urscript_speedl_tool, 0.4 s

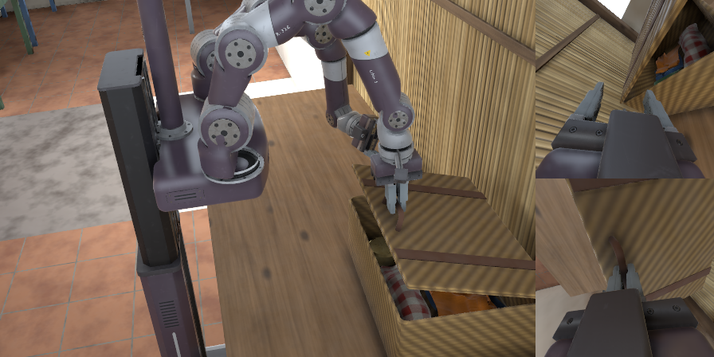R 222 718 970, 6 100 0, 99 -6 10, 12. L 272 759 1276, 54 6 -84, -35 92 -16, 72. Base. Camera 1011, -4 54 84, 100 8 0

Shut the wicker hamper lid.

speedl(in_tool([0.000, -0.026, 0.053, 0.09, 0.01, 0.02]), a=5) # right
rq_move(254) # right
speedl(in_tool([-0.014, -0.019, -0.071, 0.02, 0.00, 0.00]), a=5) # left
rq_move(15) # left
set_base([0.000, 0.000, 0.000])
